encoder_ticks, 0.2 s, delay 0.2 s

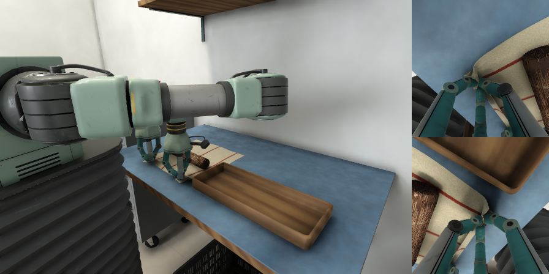R joints 89 46 -100 132 -129 99 73, 365 -185 15, 1 0 -100, -96 28 -1, 2, tips 0 -3 146, 8 9 146, -12 6 141. L joints 80 13 -87 107 -137 114 39, 417 -8 15, 1 0 -100, 96 -28 0, 2, tips 0 3 147, 8 -9 147, -11 -6 140. Torso joints 258. Base. Camera -137 -584 368, 81 48 -33, 50 -86 -3
3062,2567,908,3552,584,3175,2879,2,0,-3,146,8,9,146,-12,6,141,2962,2199,1053,3263,490,3344,2495,2,0,3,147,8,-9,147,-11,-6,140,258,0,0,2048

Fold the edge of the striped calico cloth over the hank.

3124,2577,936,3517,655,3208,2810,9,0,16,134,-16,-9,128,-2,2,136,3017,2186,1073,3218,537,3366,2452,12,0,-18,134,-17,9,129,-4,-2,136,258,0,0,2048
